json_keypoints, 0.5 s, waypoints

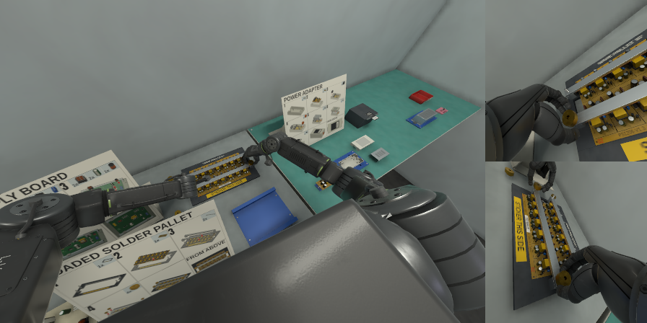R 505 -244 847, -1 -2 -100, 70 71 -2, 19, tips 10 25 104, 20 57 105, 5 56 104, -8 34 50, -18 33 45. L 492 62 848, -1 -1 -100, -95 -30 2, 34, tips 12 -16 104, 20 -62 105, 5 -62 105, -8 -33 55, -18 -33 50. Base. Camera 119 -29 1499, 52 -23 -83, -40 -92 0
{"right": {"points": [506.6, -241.7, 967.2, 491.3, -257.6, 847.6, 518.8, -229.9, 846.8], "thumb": [10.3, 24.8, 103.6], "index": [20.4, 56.5, 104.6], "middle": [5.1, 56.5, 104.4], "ring": [-8.2, 33.7, 50.0], "little": [-17.7, 33.2, 45.3]}, "left": {"points": [493.7, 63.8, 968.0, 466.6, 54.2, 848.4, 517.8, 70.5, 847.6], "thumb": [12.2, -15.9, 104.0], "index": [20.3, -62.3, 105.3], "middle": [5.2, -62.3, 104.9], "ring": [-7.9, -33.3, 54.9], "little": [-17.6, -33.1, 49.7]}, "base": [0.0, 0.0, 0.000]}

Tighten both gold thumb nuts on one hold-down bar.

{"right": {"points": [504.5, -241.0, 967.9, 493.7, -236.6, 847.8, 515.8, -246.3, 847.9], "thumb": [13.7, 34.9, 100.9], "index": [19.6, 51.7, 103.5], "middle": [5.1, 51.5, 103.4], "ring": [-8.2, 34.7, 48.0], "little": [-17.7, 33.3, 43.8]}, "left": {"points": [494.4, 61.3, 968.0, 487.5, 35.4, 848.0, 500.6, 87.6, 848.0], "thumb": [12.4, -16.2, 104.0], "index": [20.3, -61.7, 105.3], "ring": [-8.0, -33.3, 55.1], "little": [-17.3, -33.0, 50.3]}, "base": [-0.1, -0.1, 0.000]}
